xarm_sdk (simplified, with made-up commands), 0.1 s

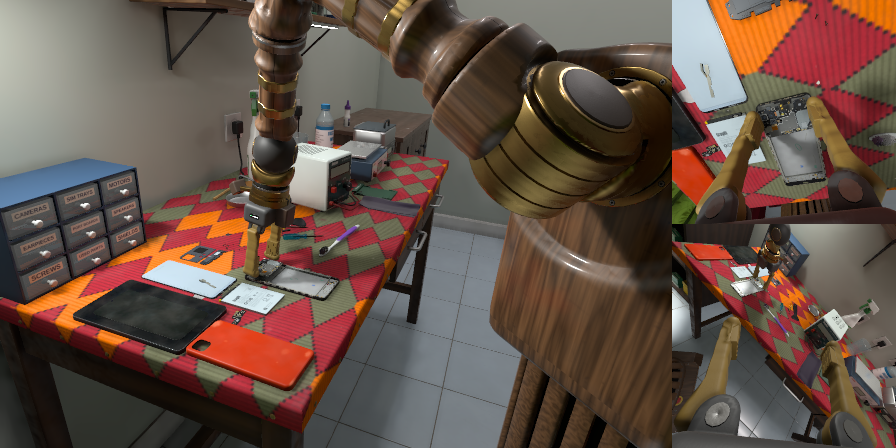R 382 -68 261, 37 84 -39, 91 -25 33, 100. L 464 381 29, 9 10 -99, 69 -73 -1, 56. Camera -210 549 401, 83 -39 -40, -40 -91 5
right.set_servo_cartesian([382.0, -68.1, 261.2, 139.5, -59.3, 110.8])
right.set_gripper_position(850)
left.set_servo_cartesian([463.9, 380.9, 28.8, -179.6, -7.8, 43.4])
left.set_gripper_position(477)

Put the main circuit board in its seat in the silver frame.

right.set_servo_cartesian([381.9, -68.0, 261.1, 139.6, -59.4, 110.8])
left.set_servo_cartesian([464.0, 381.1, 23.7, -180.1, -7.6, 43.5])
left.set_gripper_position(607)
